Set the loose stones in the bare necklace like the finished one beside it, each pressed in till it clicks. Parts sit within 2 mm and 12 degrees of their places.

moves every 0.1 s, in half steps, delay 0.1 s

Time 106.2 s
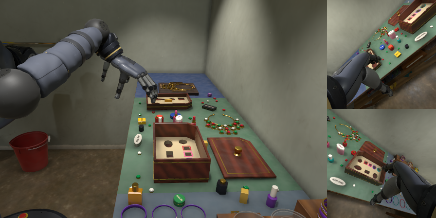C523 R479568429500600500600500493096t515488623i521606624m504606625r487607622l472604602e429542356 L442584527500600500400500507096t515512623i521394624m504394625r487393622l472396602e363584562

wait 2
R498502504504500502500
R493504510510500505500
R491508514516500507500e498502492
R487512519521502509500e497502486
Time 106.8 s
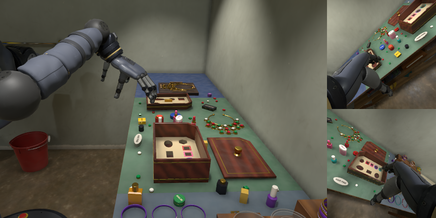C523 R478569431498600505600503493096t515488623i521606624m504606625r487607622l472604602e429543356 L442584527500600500400500507096t515512623i521394624m504394625r487393622l472396602e363584562

R480512527527502514500e497510484
R474510533535502518500e497514482
R470508538541506522500e497516482
R465504542547508527500e495516478
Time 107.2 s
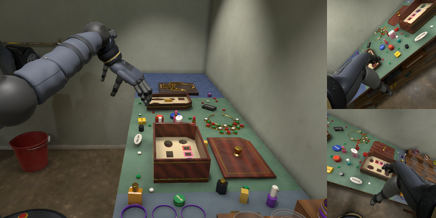C523 R473571438487596526599515493096t515488623i521606624m504606625r487607622l472604602e429544353 L442584527500600500400500507096t515512623i521394624m504394625r487393622l472396602e363584562

R459498546552510533500e494518474
R455488545556512539500e494520474
R453476545559516546500e492520471
R453464541563520554500e490520469
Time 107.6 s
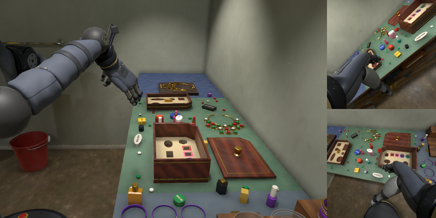C523 R463569449469572561591542497096t515488623i521606624m504606625r487607622l472604602e428548348 L442584527500600500400500507096t515512623i521394624m504394625r487393622l472396602e363584562

R456452535564524562500e488522467
R462436528568526570500e488522463
R469426518570528578500e484526463
R484416505569530584500e482532463
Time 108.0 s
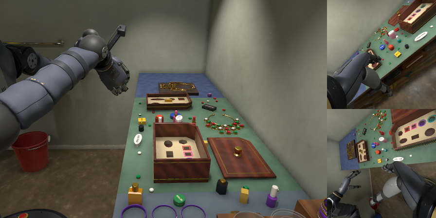C523 R454556457461517591562578512096t515488623i521606624m504606625r487607622l472604602e425552341 L442584527500600500400500507096t515512623i521394624m504394625r487393622l472396602e363584562

R499410490569530592500e480528463
R514412475566530600500e480526465
R530416460566528606500e476526461
R541426448568526608500e474526460
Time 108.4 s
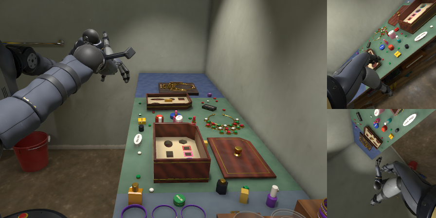C523 R456534454495454589507588546096t515488623i521606624m504606625r487607622l472604602e421558334 L442584527500600500400500507096t515512623i521394624m504394625r487393622l472396602e363584562

R552438439566524610500e476526467
R554456433564520612500e476524469
R556474429564518610500e478518473
R561494423564520610500
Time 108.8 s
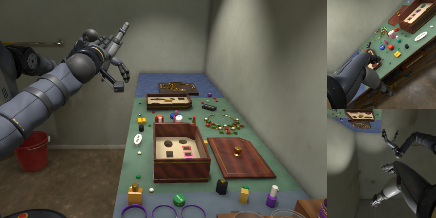C523 R469522440556439557461541582096t515488623i521606624m504606625r487607622l472604602e416562326 L442584527500600500400500507096t515512623i521394624m504394625r487393622l472396602e363584562

R561510417564522610500
R555522411562526604500
R548532407558528596500
R538540406555532585500e475516477
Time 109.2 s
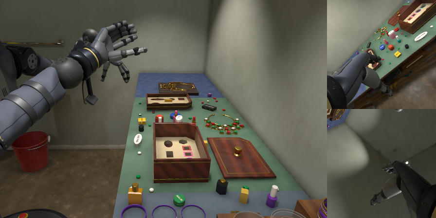C523 R483526421596484524472470591096t515488623i521606624m504606625r487607622l472604602e411564320 L442584527500600500400500507096t515512623i521394624m504394625r487393622l472396602e363584562

R526548407551534579500e477516481
R513556413548534577500e479512483
R499560418544534573500e479506483
R485564423540534568500
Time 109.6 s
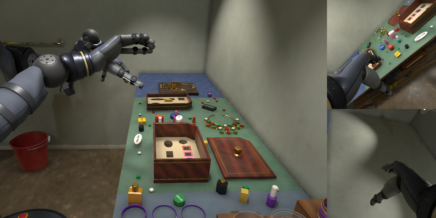C523 R488539401593537504522436574096t515488623i521606624m504606625r487607622l472604602e406567315 L442584527500600500400500507096t515512623i521394624m504394625r487393622l472396602e363584562

R474566428536534564500
R466564434533536560500
R455562441529536556500
R449560447525534554500
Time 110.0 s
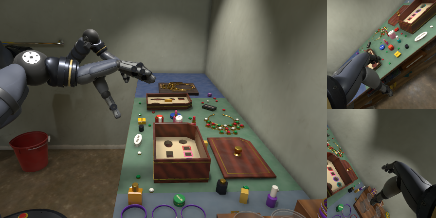C523 R481555386567574498567441545096t515488623i521606624m504606625r487607622l472604602e401568310 L442584527500600500400500507096t515512623i521394624m504394625r487393622l472396602e363584562

R447554451521532549500e483504487
R444548457515530545500e488506493
R444542461512528541500
R446534465510526535500
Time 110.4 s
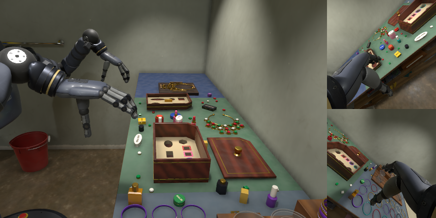C523 R468567376537593499591464519096t515488623i521606624m504606625r487607622l472604602e396569307 L442584527500600500400500507096t515512623i521394624m504394625r487393622l472396602e363584562

R450530469506522530500
R454524471504520526500e488502491
R459520476503518524500e494504496
R465516480503516520500e494502496
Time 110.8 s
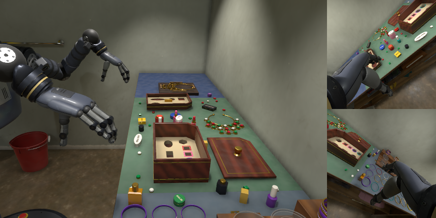C523 R457573369516599500599484502096t515488623i521606624m504606625r487607622l472604602e393568305 L442584527500600500400500507096t515512623i521394624m504394625r487393622l472396602e363584562

R473512484501512514500e496500500
R481508489499508510500
R486504493500504508500
R494502496500502504500
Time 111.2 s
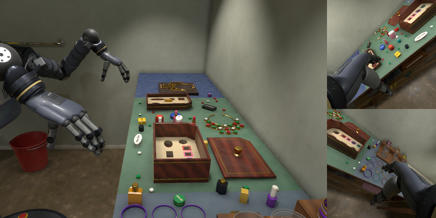C523 R451576366506600500600494494096t515488623i521606624m504606625r487607622l472604602e392569304 L442584527500600500400500507096t515512623i521394624m504394625r487393622l472396602e363584562

hold
R500500500
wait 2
B500500502
B500500508
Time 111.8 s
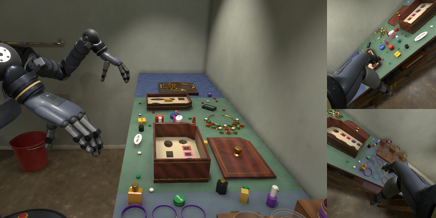C523 R450576366505600500600495493096t515488623i521606624m504606625r487607622l472604602e392568304 L442584527500600500400500507096t515512623i521394624m504394625r487393622l472396602e363584562

B500500517
B500500526
L498500502 B500500533
R500500502 B500500540
